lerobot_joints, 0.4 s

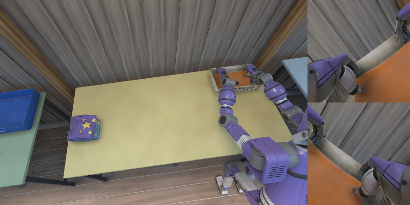R joints 86 8 -28 59 9 -43 21, 797 -109 817, 44 4 -90, 90 8 44, 34, tips 15 22 124, 21 71 125, 4 71 125, -12 72 121. L joints 88 6 -28 55 8 -42 21, 803 98 817, 43 -4 -90, -90 8 -44, 34, tips 15 -22 124, 21 -71 125, 4 -71 125, -13 -72 122. Torso joints 309. Base. Camera -15 692 1943, 49 -1 -87, -12 -99 -6
{"right_j1.pos": 85.9, "right_j2.pos": 8.1, "right_j3.pos": -28.1, "right_j4.pos": 58.5, "right_j5.pos": 8.6, "right_j6.pos": -43.1, "right_j7.pos": 20.8, "right_grip.pos": 35, "right_thumb_x.pos": 15.1, "right_thumb_y.pos": 22.5, "right_thumb_z.pos": 124.1, "right_index_x.pos": 21.2, "right_index_y.pos": 71.3, "right_index_z.pos": 125.1, "right_middle_x.pos": 4.2, "right_middle_y.pos": 71.4, "right_middle_z.pos": 125.0, "right_ring_x.pos": -12.4, "right_ring_y.pos": 71.6, "right_ring_z.pos": 121.3, "left_j1.pos": 87.5, "left_j2.pos": 6.2, "left_j3.pos": -28.4, "left_j4.pos": 55.0, "left_j5.pos": 7.8, "left_j6.pos": -42.0, "left_j7.pos": 20.9, "left_grip.pos": 35, "left_thumb_x.pos": 15.1, "left_thumb_y.pos": -22.5, "left_thumb_z.pos": 124.4, "left_index_x.pos": 21.1, "left_index_y.pos": -71.2, "left_index_z.pos": 124.9, "left_middle_x.pos": 4.0, "left_middle_y.pos": -71.0, "left_middle_z.pos": 125.1, "left_ring_x.pos": -12.6, "left_ring_y.pos": -71.6, "left_ring_z.pos": 122.0, "t1.pos": 309.4, "forward.pos": 0.0, "left.pos": 0.0, "turn_left.pos": 0.0}

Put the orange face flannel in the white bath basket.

{"right_j1.pos": 85.8, "right_j2.pos": 8.0, "right_j3.pos": -28.1, "right_j4.pos": 58.1, "right_j5.pos": 8.4, "right_j6.pos": -42.6, "right_j7.pos": 20.8, "right_grip.pos": 35, "right_thumb_x.pos": 15.0, "right_thumb_y.pos": 22.5, "right_thumb_z.pos": 124.1, "right_index_x.pos": 21.3, "right_index_y.pos": 71.2, "right_index_z.pos": 125.1, "right_middle_x.pos": 3.4, "right_middle_y.pos": 72.0, "right_middle_z.pos": 124.9, "right_ring_x.pos": -12.4, "right_ring_y.pos": 71.3, "right_ring_z.pos": 121.2, "left_j1.pos": 87.4, "left_j2.pos": 6.1, "left_j3.pos": -28.4, "left_j4.pos": 54.7, "left_j5.pos": 7.7, "left_j6.pos": -41.6, "left_j7.pos": 20.9, "left_grip.pos": 35, "left_thumb_x.pos": 15.2, "left_thumb_y.pos": -22.1, "left_thumb_z.pos": 124.6, "left_index_x.pos": 21.1, "left_index_y.pos": -71.0, "left_index_z.pos": 124.9, "left_middle_x.pos": 4.0, "left_middle_y.pos": -71.0, "left_middle_z.pos": 125.1, "left_ring_x.pos": -12.6, "left_ring_y.pos": -71.7, "left_ring_z.pos": 122.0, "t1.pos": 309.4, "forward.pos": 0.0, "left.pos": 0.0, "turn_left.pos": 0.0}
